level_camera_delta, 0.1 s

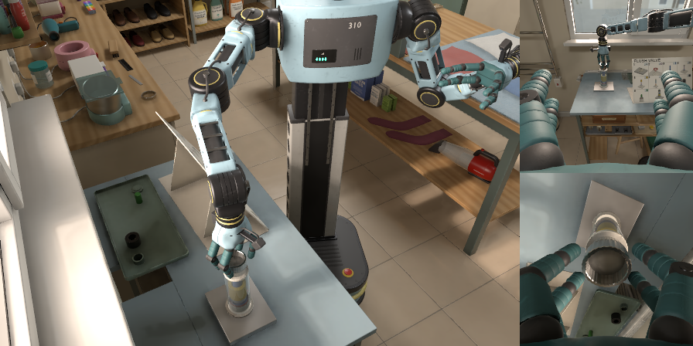R -82 808 648, 0 100 0, -65 0 -76, 53, tips 19 -35 131, 19 35 131, -19 34 131, -19 -35 131. L 491 566 976, -88 7 -46, -46 2 89, 112, tips 19 66 131, 19 -66 131, -19 -66 131, -19 66 131. Base. Camera 1015, -2 65 76, 100 3 0

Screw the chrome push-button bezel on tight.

R500500500500500500492t500506500i500494500m500494500r500506500 L500500500500500500500 B500500500
